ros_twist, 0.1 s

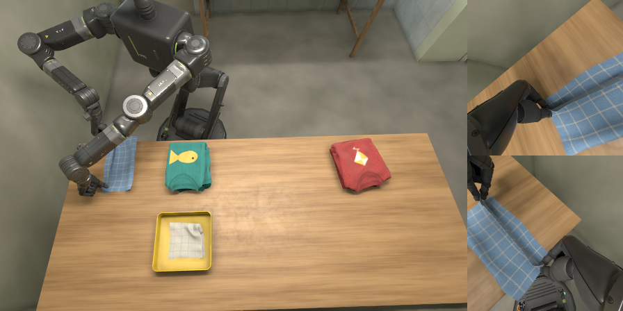R 414 -73 28, -15 57 -80, 71 -50 -50, 0, tips 11 41 124, 18 49 125, 6 45 63, -10 43 56, -22 42 51. L 629 52 36, -23 42 -88, -52 71 48, 0, tips 14 -40 126, 16 -53 126, 6 -45 63, -10 -43 56, -22 -42 51. Base. Camera 666 713 1074, -37 -20 -91, -46 89 -1

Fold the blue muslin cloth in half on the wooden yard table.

right_twist: {linear: {x: 0.000, y: 0.000, z: 0.000}, angular: {x: 0.01, y: 0.04, z: 0.00}}
right_gripper: {position: 0.000}
right_thumb: {thumb_x: 0.000, thumb_y: 0.000, thumb_z: 0.000}
right_index: {index_x: 0.000, index_y: 0.000, index_z: 0.000}
right_middle: {middle_x: 0.000, middle_y: 0.000, middle_z: 0.000}
right_ring: {ring_x: 0.000, ring_y: 0.000, ring_z: 0.000}
right_little: {little_x: 0.000, little_y: 0.000, little_z: 0.000}
left_twist: {linear: {x: 0.000, y: 0.000, z: 0.000}, angular: {x: 0.04, y: -0.04, z: -0.04}}
left_gripper: {position: 0.000}
left_thumb: {thumb_x: 0.000, thumb_y: 0.000, thumb_z: 0.000}
left_index: {index_x: 0.000, index_y: 0.000, index_z: 0.000}
left_middle: {middle_x: 0.000, middle_y: 0.000, middle_z: 0.000}
left_ring: {ring_x: 0.000, ring_y: 0.000, ring_z: 0.000}
left_little: {little_x: 0.000, little_y: 0.000, little_z: 0.000}
cmd_vel: {linear: {x: 0.000, y: 0.000}, angular: {z: 0.00}}
